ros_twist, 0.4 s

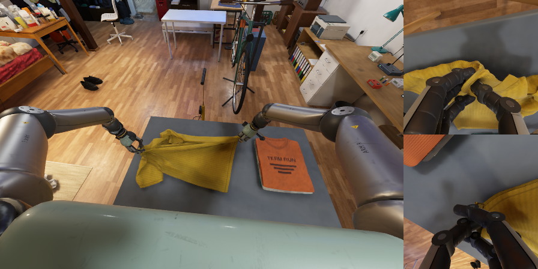R 656 -213 79, 13 23 -96, -85 52 1, 0, tips 0 9 139, 23 -15 138, 0 22 152, -23 -14 139. L 512 428 71, -9 -35 -93, 96 -27 1, 3, tips 0 9 145, 23 -2 146, 0 -11 149, -23 2 145. Base. Head 5 55. Camera 129 8 835, 57 5 -82, 9 -100 0

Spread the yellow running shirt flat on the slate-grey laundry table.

right_twist: {linear: {x: 0.001, y: -0.032, z: -0.009}, angular: {x: 0.00, y: 0.00, z: 0.00}}
right_gripper: {position: 0.000}
right_thumb: {thumb_x: 0.000, thumb_y: 0.000, thumb_z: 0.000}
right_index: {index_x: 0.000, index_y: 0.000, index_z: 0.000}
right_middle: {middle_x: 0.000, middle_y: 0.000, middle_z: 0.000}
right_ring: {ring_x: 0.000, ring_y: 0.000, ring_z: 0.000}
left_twist: {linear: {x: 0.004, y: 0.018, z: -0.002}, angular: {x: -0.03, y: 0.00, z: 0.00}}
left_gripper: {position: 0.000}
left_thumb: {thumb_x: 0.000, thumb_y: 0.000, thumb_z: 0.000}
left_index: {index_x: 0.000, index_y: 0.000, index_z: 0.000}
left_middle: {middle_x: 0.000, middle_y: 0.000, middle_z: 0.000}
left_ring: {ring_x: 0.000, ring_y: 0.000, ring_z: 0.000}
cmd_vel: {linear: {x: 0.000, y: 0.000}, angular: {z: 0.000}}
head: {pan: 0.00, tilt: 0.00}
